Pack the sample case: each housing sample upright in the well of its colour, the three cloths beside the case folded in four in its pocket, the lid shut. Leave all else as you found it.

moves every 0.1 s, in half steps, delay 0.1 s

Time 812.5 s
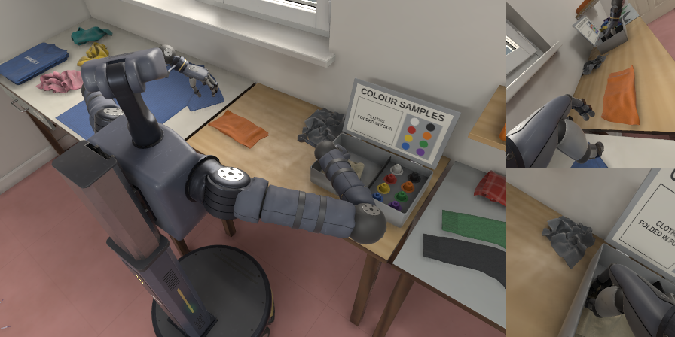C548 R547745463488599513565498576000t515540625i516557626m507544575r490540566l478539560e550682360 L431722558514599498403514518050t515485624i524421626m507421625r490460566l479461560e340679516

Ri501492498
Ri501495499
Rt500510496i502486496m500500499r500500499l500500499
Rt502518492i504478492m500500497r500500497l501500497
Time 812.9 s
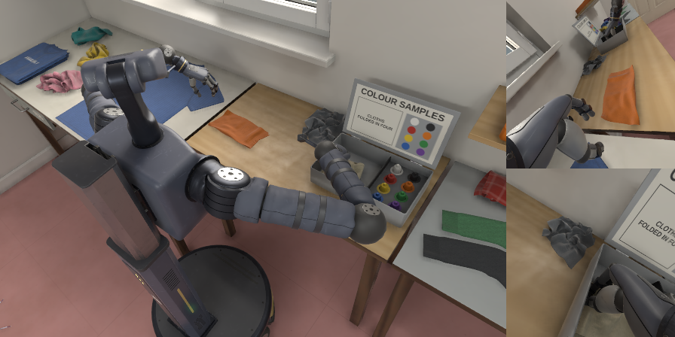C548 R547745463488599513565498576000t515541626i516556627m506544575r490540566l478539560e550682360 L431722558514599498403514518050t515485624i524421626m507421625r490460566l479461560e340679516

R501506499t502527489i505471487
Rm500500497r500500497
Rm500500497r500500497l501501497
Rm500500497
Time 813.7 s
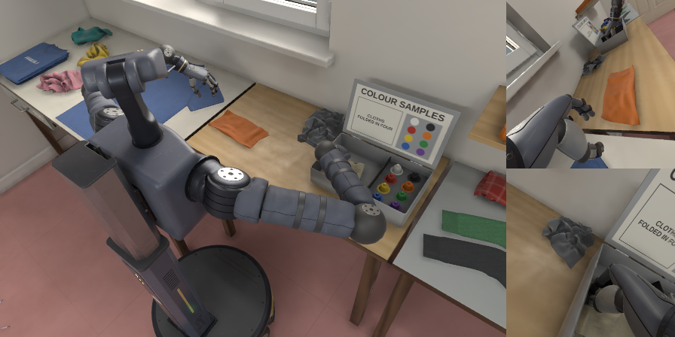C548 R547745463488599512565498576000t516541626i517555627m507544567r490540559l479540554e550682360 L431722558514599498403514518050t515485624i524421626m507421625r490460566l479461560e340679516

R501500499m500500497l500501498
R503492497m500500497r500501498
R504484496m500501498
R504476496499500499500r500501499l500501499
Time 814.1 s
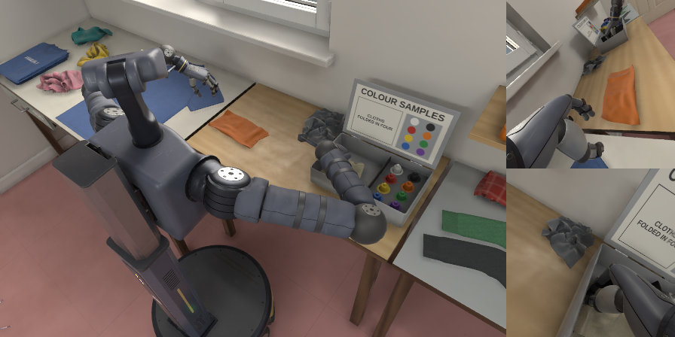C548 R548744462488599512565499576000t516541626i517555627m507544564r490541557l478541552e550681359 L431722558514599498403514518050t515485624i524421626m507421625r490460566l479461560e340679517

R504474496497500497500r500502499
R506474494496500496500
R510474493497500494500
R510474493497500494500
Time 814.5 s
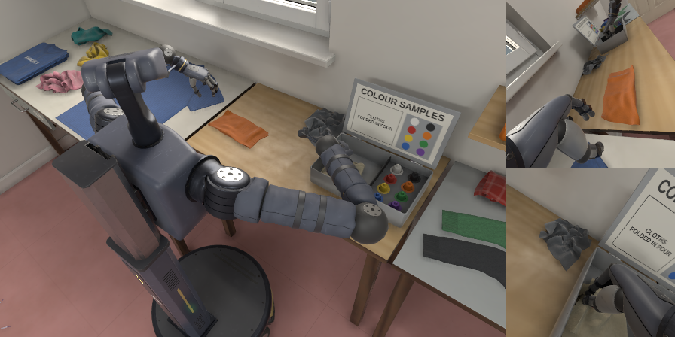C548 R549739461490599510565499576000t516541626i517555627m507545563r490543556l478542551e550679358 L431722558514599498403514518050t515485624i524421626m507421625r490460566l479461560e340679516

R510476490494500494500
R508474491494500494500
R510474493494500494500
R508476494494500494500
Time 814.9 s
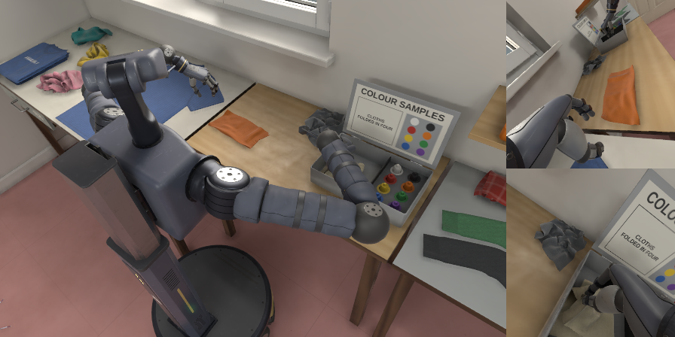C548 R551734459495600507565498576000t516541626i517555627m507545563r490543556l478542551e550677357 L431722558514599498403514518050t515485624i524421626m507421625r490460566l479461560e340679516

R508476494493498493500e503486503
R507478493493500493500e503486503
R507480493494500494500e501490501
R504486496497500494500e501492501
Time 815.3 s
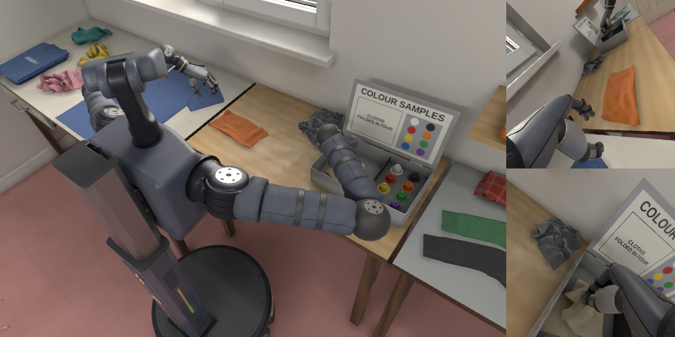C548 R553729458499600502565499576000t516541626i517555627m507545563r490543556l478542551e551675358 L431722558514599498403514518050t515485624i524421626m507421625r490460566l479461560e340678516

R504492499e500498503
R501496499499500499500
hold
hold
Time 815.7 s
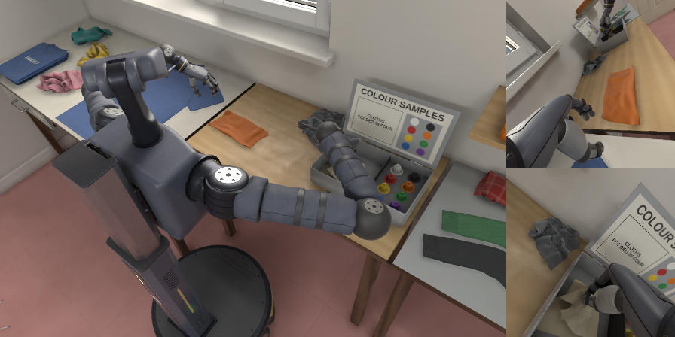C548 R554727457501600501565498576000t516541626i517555627m507545563r490543556l478542551e551674358 L431722558514599498403514518050t515485624i524421626m507421625r490460566l479461560e340678516

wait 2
R501496499
R503492497
R506484494
R508478491
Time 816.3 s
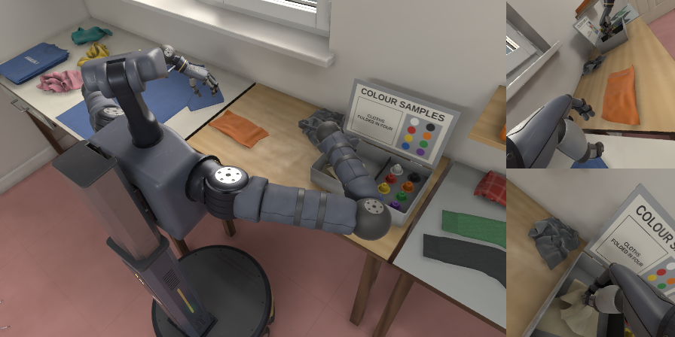C548 R554726457501600501565498576000t516541626i517555627m507545563r490543556l478542551e551674358 L431722558514599498403514518050t515485624i524421626m507421625r490460566l479461560e340678516

R513470490
R513466490
R510466490
R510466490
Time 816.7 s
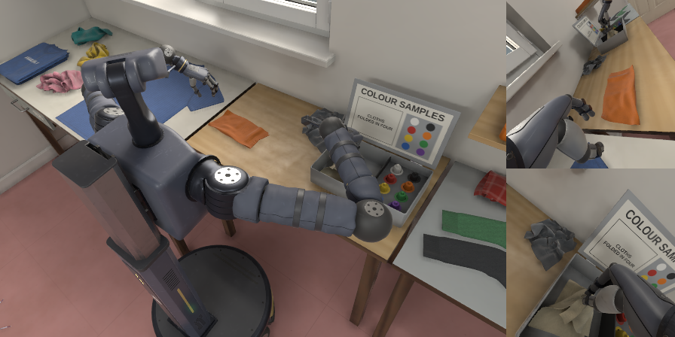C548 R557721455501600501565498576000t516541626i517555627m507545563r490543556l478542551e550672355 L431722558514599498403514518050t515485624i524421626m507421625r490460566l479461560e340678516

R510464493
R508464494
R506464497
R501464499
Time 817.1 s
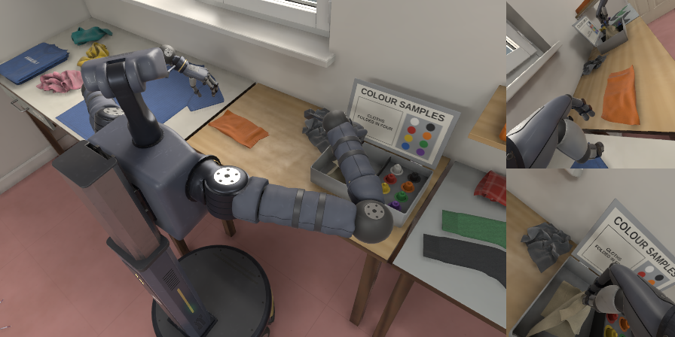C548 R559712453501600501565498576000t516541626i517555627m507545563r490543556l478542551e550669353 L431722558514599498403514518050t515485624i524421626m507421625r490460566l479461560e340678516

R500464500
R501464501
R501464501
R500462503
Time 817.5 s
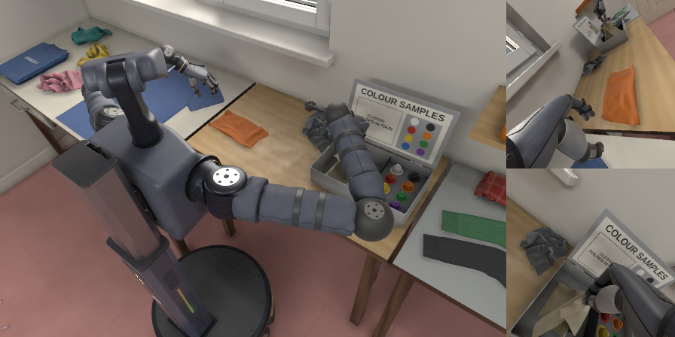C548 R559706453501600501565498576000t516541626i517555627m507545563r490543556l478542551e550668354 L431722558514599498403514518050t515485624i524421626m507421625r490460566l479461560e340678516

R500462503
R500464503
R499462501e503484506 Le500502500
R499462501
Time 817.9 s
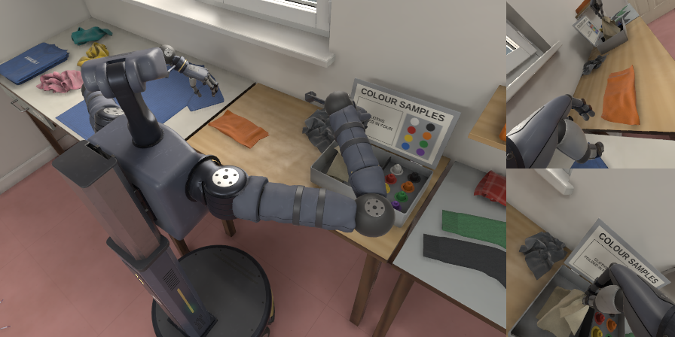C548 R559698454501600501565498576000t516541626i517555627m507545563r490543556l478542551e551666356 L431722558514599498403514518050t515485624i524421626m507421625r490460566l479461560e340678516

R500462503
R500464503
R499464504
R497464503
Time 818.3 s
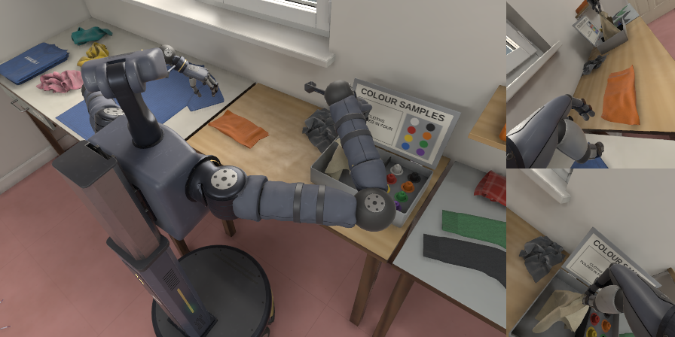C548 R559690454501600501565498576000t516541626i517555627m507545563r490543556l478542551e551663358 L431722558514599498403514518050t515485624i524421626m507421625r490460566l479461560e340679516

R496464504
R497464506
R496466507
R494466509
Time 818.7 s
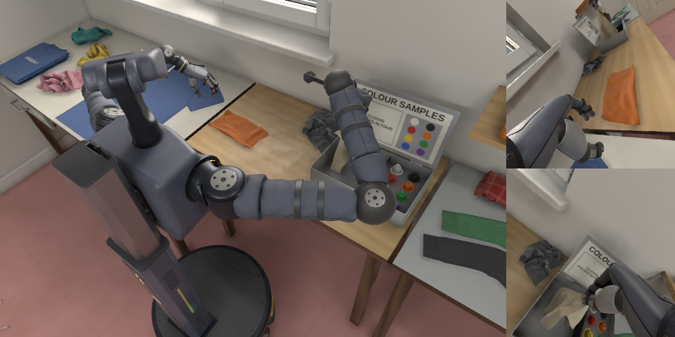C548 R558681456501600501565498576000t516541626i517555627m507545563r490543556l478542551e552661361 L431722558514599498403514518050t515485624i524421626m507421625r490460566l479461560e340679516

R492466511
R490466513
R489468514
R490468516
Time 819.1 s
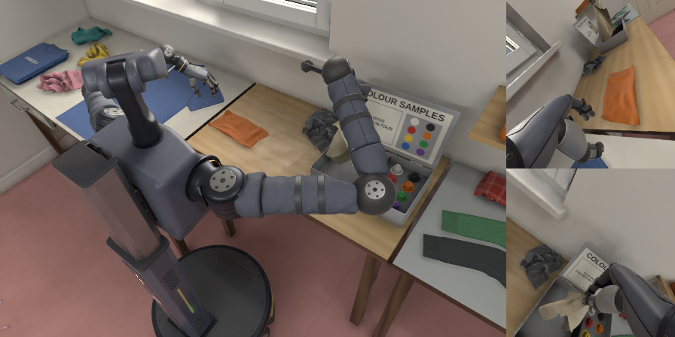C548 R556675458501600501565498576000t516541626i517555627m507545563r490543556l478542551e552659365 L431722558514599498403514518050t515485624i524421626m507421625r490460566l479461560e340679516

R490470513
R492474511e500484517
R493480510e500486511
R497488506
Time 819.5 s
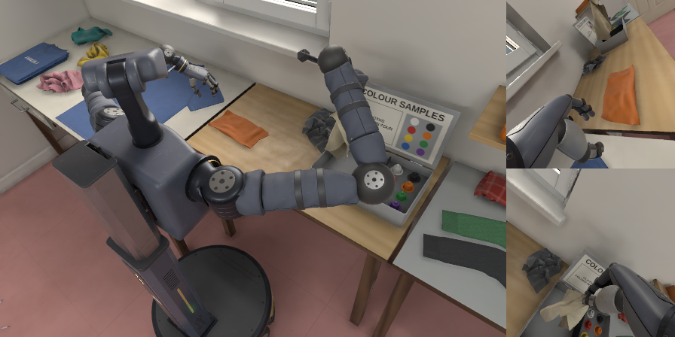C548 R555669461501600501565499576000t516541626i517555627m507545563r490543556l478542551e553656370 L431722558514599498403514518050t515485624i524421626m507421625r490460566l479461560e340679516

R499496501
hold
hold
R500500500
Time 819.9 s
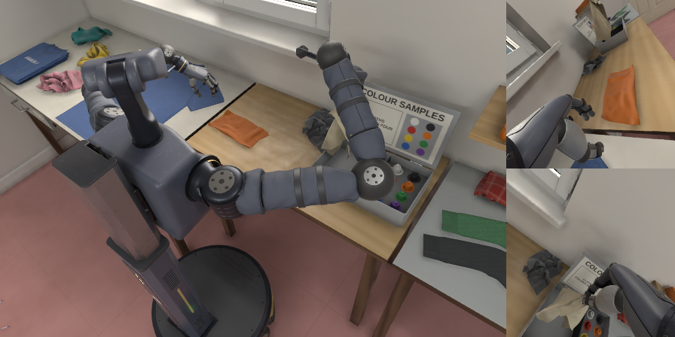C548 R554667461501600501565498576000t516541626i517555627m507545563r490543556l478542551e553655371 L431722558514599498403514518050t515485624i524421626m507421625r490460566l479461560e340678516

hold
hold
hold
hold
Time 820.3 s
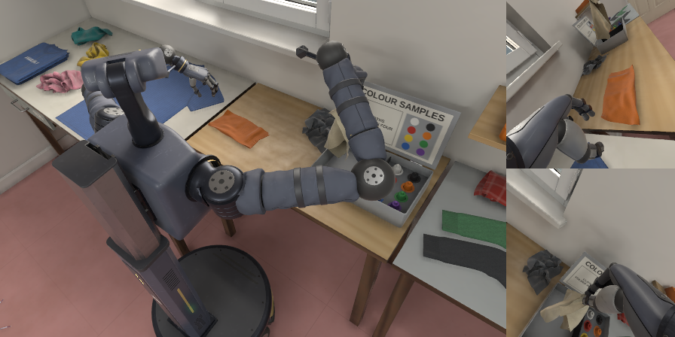C548 R554667461501600501565498576000t516541626i517555627m507545563r490543556l478542551e553655371 L431722558514599498403514518050t515485624i524421626m507421625r490460566l479461560e340678516

hold
hold
hold
hold
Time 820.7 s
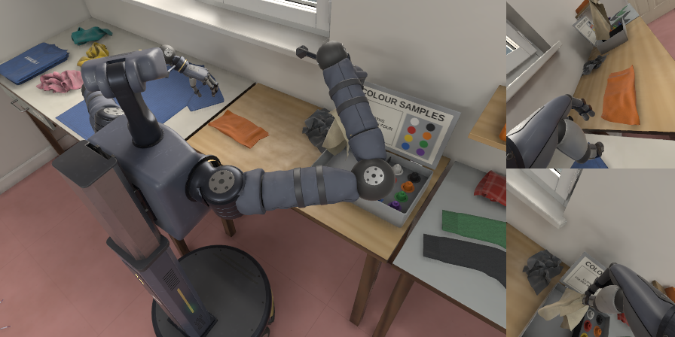C548 R554667461501600501565498576000t516541626i517555627m507545563r490543556l478542551e553655371 L431722558514599498403514518050t515485624i524421626m507421625r490460566l479461560e340678516

hold
hold
hold
hold
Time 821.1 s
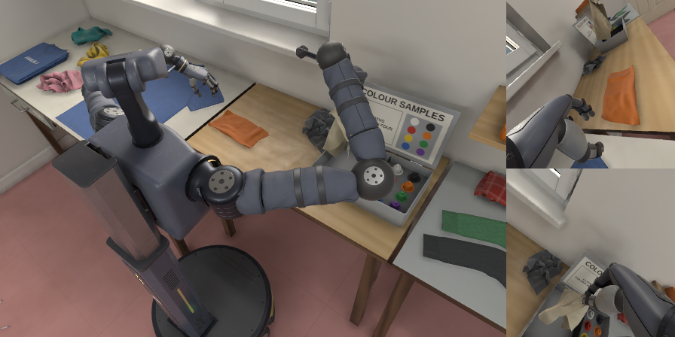C548 R554667461501600501565498576000t516541626i517555627m507545563r490543556l478542551e553655371 L431722558514599498403514518050t515485624i524421626m507421625r490460566l479461560e340678516

hold
hold
hold
hold
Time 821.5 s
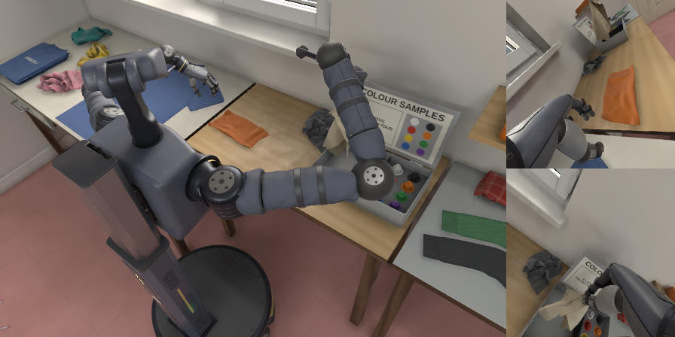C548 R554667461501600501565498576000t516541626i517555627m507545563r490543556l478542551e553655371 L431722558514599498403514518050t515485624i524421626m507421625r490460566l479461560e340678516

hold
hold
hold
hold
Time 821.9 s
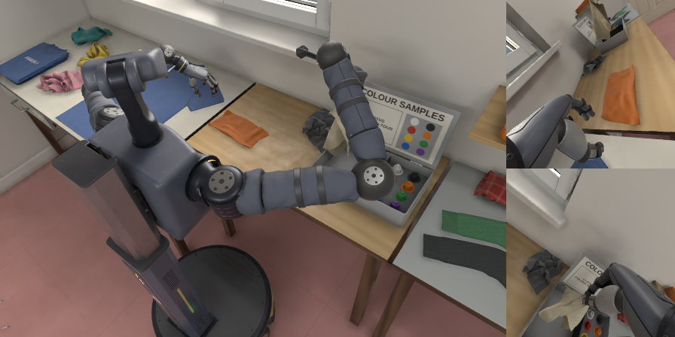C548 R554667461501600501565498576000t516541626i517555627m507545563r490543556l478542551e553655371 L431722558514599498403514518050t515485624i524421626m507421625r490460566l479461560e340678516

hold
hold
hold
hold
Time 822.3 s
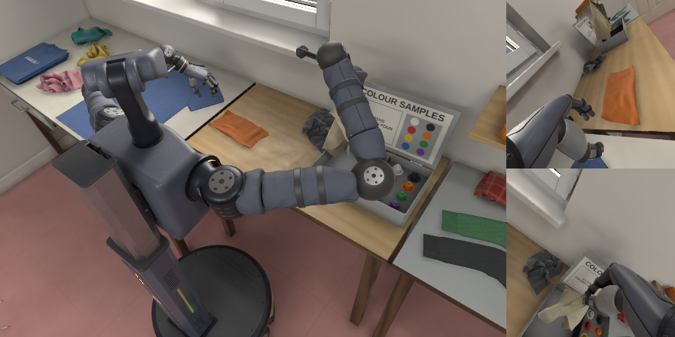C548 R554667461501600501565498576000t516541626i517555627m507545563r490543556l478542551e553655371 L431722558514599498403514518050t515485624i524421626m507421625r490460566l479461560e340678516

hold
hold
hold
hold
hold
